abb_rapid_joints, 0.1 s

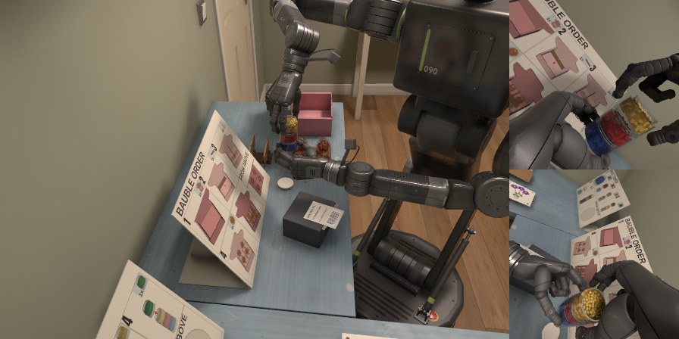R joints 116 83 -116 138 64 -62 51, 358 -281 262, -1 0 -100, 98 19 -1, 61, tips 15 9 124, 24 84 125, 6 85 126, -10 40 66, -22 39 60. L joints 33 1 -66 79 110 -13 10, 363 -276 189, -38 -93 -1, -93 38 0, 45, tips 14 -14 124, 23 -74 126, 6 -74 125, -10 -38 58, -22 -42 51. Torso joints 393. Base. Camera 999 294 829, -50 -58 -64, -71 70 -7
T_ROB_R: MoveAbsJ [116.1,82.7,-116.4,137.9,64.0,-62.1,51.3], vmax, fine, tool0;
T_ROB_R: g_MoveTo 60.7;
T_ROB_R: Set_thumb [14.9,8.8,124.4];
T_ROB_R: Set_index [23.9,84.4,125.5];
T_ROB_R: Set_middle [5.8,84.6,125.6];
T_ROB_R: Set_ring [-9.6,40.4,65.8];
T_ROB_R: Set_little [-21.5,38.8,59.6];
T_ROB_L: MoveAbsJ [32.5,1.2,-65.6,78.7,109.9,-12.7,9.8], vmax, fine, tool0;
T_ROB_L: g_MoveTo 45.5;
T_ROB_L: Set_thumb [13.9,-13.8,124.2];
T_ROB_L: Set_index [23.2,-74.2,125.6];
T_ROB_L: Set_middle [6.0,-74.3,125.3];
T_ROB_L: Set_ring [-10.0,-37.9,58.4];
T_ROB_L: Set_little [-21.9,-42.1,50.9];
Set_torso [393.1];
Set_base [0.0,0.0,0.0];

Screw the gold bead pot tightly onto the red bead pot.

T_ROB_R: MoveAbsJ [115.0,85.7,-115.2,131.4,82.0,-52.7,16.2], vmax, fine, tool0;
T_ROB_R: g_MoveTo 60.8;
T_ROB_R: Set_thumb [15.0,8.6,124.4];
T_ROB_R: Set_index [23.9,85.1,125.5];
T_ROB_R: Set_middle [5.8,84.7,125.6];
T_ROB_R: Set_ring [-9.6,40.3,65.6];
T_ROB_R: Set_little [-21.4,38.8,59.7];
T_ROB_L: MoveAbsJ [32.5,1.2,-65.6,78.7,109.9,-12.6,9.8], vmax, fine, tool0;
T_ROB_L: g_MoveTo 30.5;
T_ROB_L: Set_thumb [17.0,-41.5,118.2];
T_ROB_L: Set_index [22.4,-60.5,122.5];
T_ROB_L: Set_middle [5.8,-60.3,120.7];
T_ROB_L: Set_ring [-10.2,-37.8,58.5];
T_ROB_L: Set_little [-21.4,-41.5,51.0];
Set_base [0.0,0.2,0.0];
